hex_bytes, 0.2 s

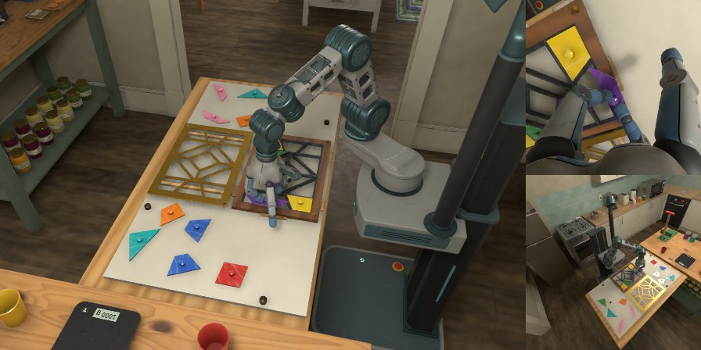R 8 966 904, 0 100 0, -98 0 -18, 12, tips 0 -15 157, 103 0 153, 0 15 157, -104 0 153. Base. Camera 1894, 0 70 72, 100 0 0

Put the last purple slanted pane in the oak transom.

63B6958047F17E69E1FFF8008008007D280081C8008008008068007F5800800800
